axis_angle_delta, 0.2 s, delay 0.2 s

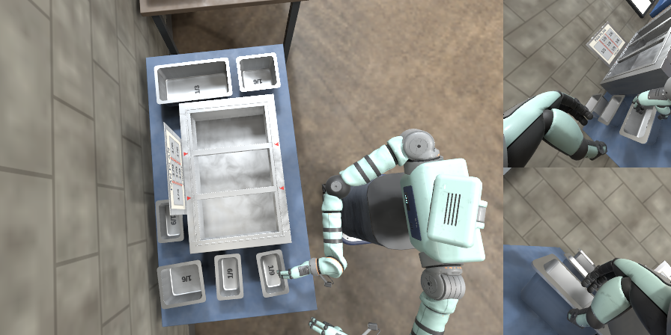R 596 192 82, 53 4 -85, 85 7 53, 38, tips 13 14 104, 18 64 105, 3 65 105. L 517 329 262, 34 -16 -93, -84 39 -38, 37, tips 12 -14 105, 18 -64 106, 4 -65 106. Base. Camera 702 -62 1349, -1 -14 -99, -99 10 0

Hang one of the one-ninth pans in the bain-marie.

right position: 1.1 0.0 -3.0; rotation: -0.94 0.33 0.08 0.5; gripper: 2.4; thumb: 0.0 0.7 0.0; index: 0.0 -0.8 0.0; middle: 0.0 -0.7 0.0
left position: 0.1 0.0 0.0; gripper: 3.7; thumb: 0.0 0.0 0.0; index: 0.0 0.0 0.0; middle: 0.0 0.0 0.0
base: 0.0 0.0 0.0
